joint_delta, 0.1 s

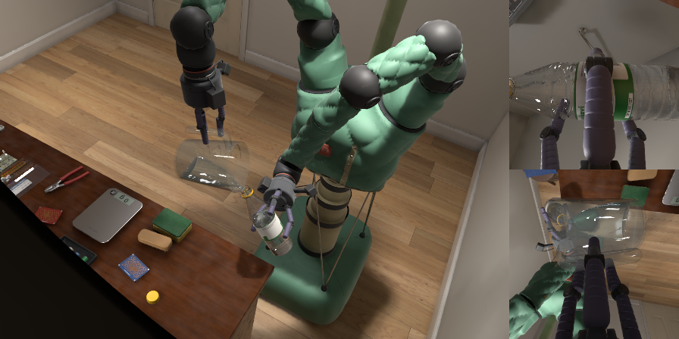R joints 0 20 8 87 -12 66 -32, 548 -213 389, -2 16 -99, 60 -79 -14, 32. L joints -30 55 65 64 -138 101 67, 541 -36 162, 97 24 8, 5 11 -99, 82. Torso joints 273. Camera 1156 185 1034, -63 -29 -72, -49 87 8

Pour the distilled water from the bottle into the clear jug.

R497496501504496496503468 L500499500501500500499491
